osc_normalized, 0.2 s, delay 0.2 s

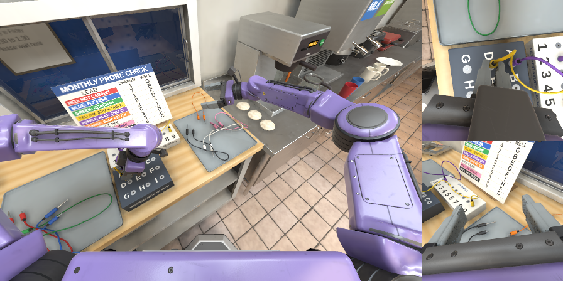R 668 20 221, 19 93 -31, 97 -14 19, 94. L 352 305 112, -17 58 -80, 96 29 0, 12. Base. Head 0 52. Camera 125 0 595, 62 0 -78, 0 -100 0

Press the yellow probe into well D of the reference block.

[0.000, 0.000, 0.000, 0.000, 0.000, 0.000, -1.00, 0.001, -0.001, -0.058, 0.000, 0.000, 0.000, 1.00, 0.000, 0.000, 0.000, 0.000, 0.000]
